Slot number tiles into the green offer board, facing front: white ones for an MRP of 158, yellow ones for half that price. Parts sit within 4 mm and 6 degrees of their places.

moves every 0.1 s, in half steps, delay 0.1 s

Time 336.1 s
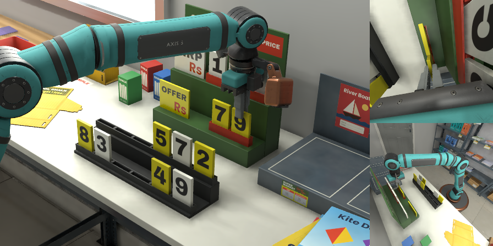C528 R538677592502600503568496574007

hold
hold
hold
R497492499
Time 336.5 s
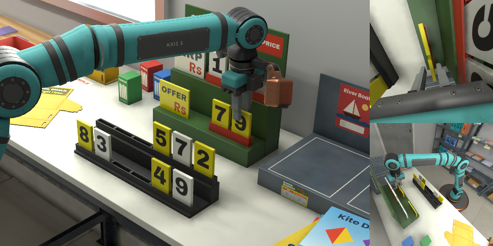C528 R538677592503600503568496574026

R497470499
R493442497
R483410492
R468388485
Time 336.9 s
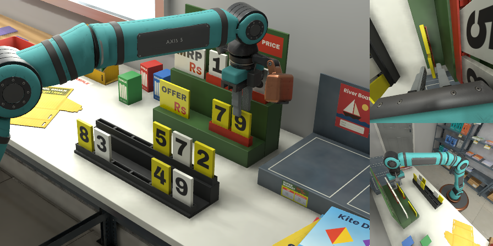C528 R538673591503600503568496574026

R443388476
R419396465
R397410458
R387422453
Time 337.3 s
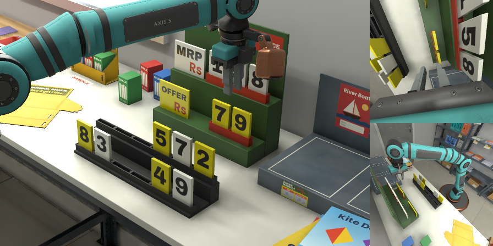C528 R529657588503600503568496574026

R384432452
R391438455
R407448461
R428460471
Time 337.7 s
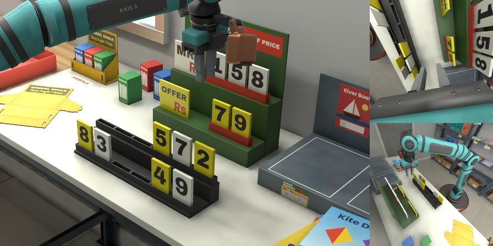C528 R512646581503600503568495574026

R453474481
hold
hold
hold
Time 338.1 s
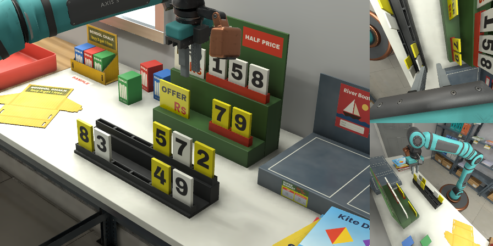C528 R505642578503600503568496574026

hold
hold
hold
hold
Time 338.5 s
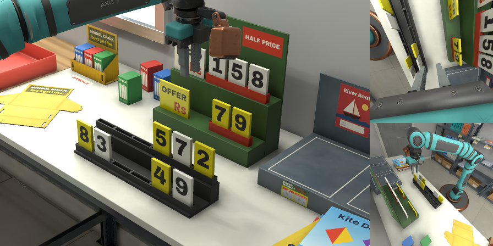C528 R505642578503600503568496574026

hold
hold
hold
hold
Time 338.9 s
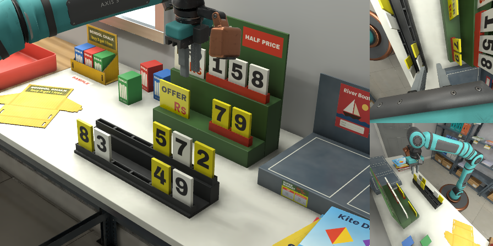C528 R505642578503600503568496574026

done
